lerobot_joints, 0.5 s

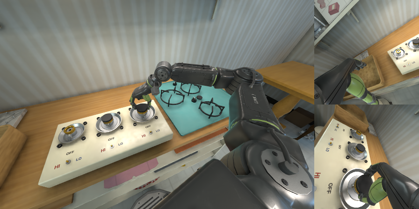R joints 94 60 -90 111 94 -56 -1, 469 -180 978, 0 0 -100, 62 78 0, 52, tips 15 12 124, 24 79 125, 6 79 125, -10 42 56, -22 41 51. L joints 27 122 18 102 122 -89 20, 304 388 1289, 0 0 -100, -100 0 0, 96, tips 15 12 123, 21 -106 124, 4 -106 125, -13 -107 122, -28 -104 102. Torso joints 387. Base. Head -32 43. Camera 92 -43 1362, 62 -38 -68, -52 -85 0
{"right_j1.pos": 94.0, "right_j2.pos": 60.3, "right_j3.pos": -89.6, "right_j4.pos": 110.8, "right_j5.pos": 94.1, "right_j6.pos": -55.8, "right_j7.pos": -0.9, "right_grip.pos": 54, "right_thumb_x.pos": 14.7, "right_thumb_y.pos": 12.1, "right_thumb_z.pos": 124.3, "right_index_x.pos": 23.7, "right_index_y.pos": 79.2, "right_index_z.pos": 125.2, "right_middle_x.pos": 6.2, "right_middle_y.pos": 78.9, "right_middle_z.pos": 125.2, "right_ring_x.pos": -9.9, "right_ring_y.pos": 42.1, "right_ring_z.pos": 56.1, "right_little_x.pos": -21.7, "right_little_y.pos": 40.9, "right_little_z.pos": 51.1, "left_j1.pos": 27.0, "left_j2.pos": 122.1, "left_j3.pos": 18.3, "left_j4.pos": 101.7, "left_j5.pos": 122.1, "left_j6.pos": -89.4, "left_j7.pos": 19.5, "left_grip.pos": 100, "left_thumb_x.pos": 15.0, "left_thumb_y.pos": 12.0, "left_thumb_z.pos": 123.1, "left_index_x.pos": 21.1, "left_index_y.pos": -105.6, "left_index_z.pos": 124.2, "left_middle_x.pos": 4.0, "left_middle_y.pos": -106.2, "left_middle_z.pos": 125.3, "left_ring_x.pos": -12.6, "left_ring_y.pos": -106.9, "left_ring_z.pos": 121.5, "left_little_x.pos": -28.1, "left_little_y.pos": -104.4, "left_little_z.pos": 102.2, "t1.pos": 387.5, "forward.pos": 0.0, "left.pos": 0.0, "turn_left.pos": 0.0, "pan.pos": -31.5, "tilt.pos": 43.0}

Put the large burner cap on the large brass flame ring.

{"right_j1.pos": 93.5, "right_j2.pos": 60.3, "right_j3.pos": -89.8, "right_j4.pos": 110.8, "right_j5.pos": 93.6, "right_j6.pos": -55.3, "right_j7.pos": -0.9, "right_grip.pos": 62, "right_thumb_x.pos": 14.8, "right_thumb_y.pos": 6.9, "right_thumb_z.pos": 124.2, "right_index_x.pos": 24.0, "right_index_y.pos": 84.4, "right_index_z.pos": 125.0, "right_middle_x.pos": 6.2, "right_middle_y.pos": 84.0, "right_middle_z.pos": 125.2, "right_ring_x.pos": -10.4, "right_ring_y.pos": 41.6, "right_ring_z.pos": 56.7, "right_little_x.pos": -21.0, "right_little_y.pos": 40.2, "right_little_z.pos": 51.8, "left_j1.pos": 27.0, "left_j2.pos": 122.1, "left_j3.pos": 18.3, "left_j4.pos": 101.7, "left_j5.pos": 122.1, "left_j6.pos": -89.4, "left_j7.pos": 19.6, "left_grip.pos": 100, "left_thumb_x.pos": 15.0, "left_thumb_y.pos": 12.0, "left_thumb_z.pos": 123.1, "left_index_x.pos": 21.1, "left_index_y.pos": -105.6, "left_index_z.pos": 124.2, "left_middle_x.pos": 4.0, "left_middle_y.pos": -106.2, "left_middle_z.pos": 125.3, "left_ring_x.pos": -12.6, "left_ring_y.pos": -106.9, "left_ring_z.pos": 121.5, "left_little_x.pos": -28.1, "left_little_y.pos": -104.4, "left_little_z.pos": 102.2, "t1.pos": 387.5, "forward.pos": 0.0, "left.pos": -0.1, "turn_left.pos": 0.0, "pan.pos": -31.5, "tilt.pos": 43.0}
